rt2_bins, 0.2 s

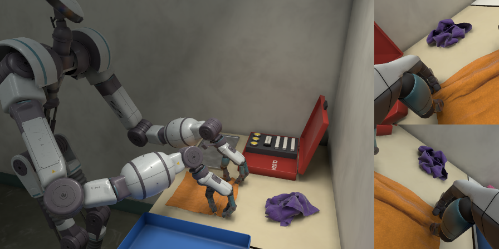R 752 -50 20, 0 0 -100, 100 1 0, 20, tips 21 40 152, 30 80 154, 6 80 154. L 757 185 20, 0 0 -100, -100 0 0, 21, tips 21 -38 152, 30 -79 154, 6 -81 154. Base. Camera 974 -1063 802, -30 87 -38, 94 33 0

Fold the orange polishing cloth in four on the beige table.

0 128 128 128 128 128 128 183 128 126 128 128 129 128 128 129 128 128 128 128 128 128 128 185 128 130 128 128 126 128 128 127 129 128 128 128
